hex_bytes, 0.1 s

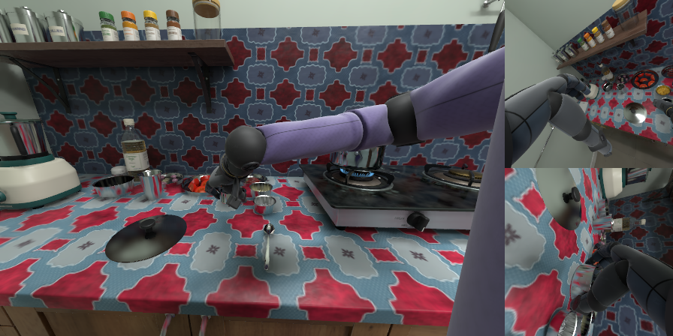R -58 202 404, 26 80 54, -90 -1 45, 58, tips 17 2 106, 26 75 106, 7 75 106. L -143 -361 159, -4 100 4, 68 5 -73, 83, tips 17 11 104, 26 -92 107, 7 -92 107. Camera 291, 0 30 95, 100 0 0

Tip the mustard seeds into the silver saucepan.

8A28278617D87B27C47C6800800800800800800800800800800800800800800800000800800800800800800800800800
